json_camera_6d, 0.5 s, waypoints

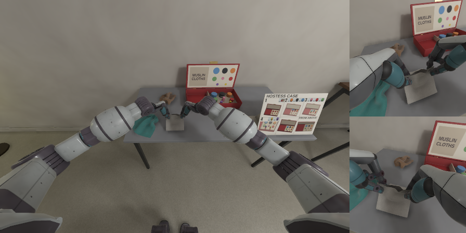R 55 -4 845, -43 64 63, 1 -70 71, 0, tips 22 54 153, 24 75 154, 9 56 79. L -47 -7 841, 44 62 65, 1 72 -69, 0, tips 21 -45 154, 25 -64 155, 9 -56 78. Base. Head 0 48. Camera 733, 0 -67 -74
{"right": {"position": [0.055, -0.004, 0.845], "rotation": [-0.901, -0.313, -0.301, 0.005, -0.701, 0.713], "gripper": 0.000, "thumb": [0.022, 0.054, 0.153], "index": [0.024, 0.075, 0.154], "middle": [0.009, 0.056, 0.079]}, "left": {"position": [-0.047, -0.007, 0.841], "rotation": [0.896, -0.313, -0.315, 0.009, 0.722, -0.692], "gripper": 0.000, "thumb": [0.021, -0.045, 0.154], "index": [0.025, -0.064, 0.155], "middle": [0.009, -0.056, 0.078]}, "base": [0.000, 0.000, 0.000], "head": [0.000, 0.837]}

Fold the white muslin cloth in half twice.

{"right": {"position": [0.056, -0.013, 0.892], "rotation": [-0.905, -0.348, -0.246, 0.004, -0.583, 0.812], "gripper": 0.000, "thumb": [0.023, 0.062, 0.150], "index": [0.025, 0.070, 0.153], "middle": [0.009, 0.056, 0.079]}, "left": {"position": [-0.047, -0.019, 0.896], "rotation": [0.895, -0.366, -0.256, 0.007, 0.584, -0.812], "gripper": 0.000, "thumb": [0.023, -0.064, 0.148], "index": [0.028, -0.048, 0.149], "middle": [0.008, -0.056, 0.078]}, "base": [0.000, 0.000, 0.000], "head": [0.002, 0.836]}
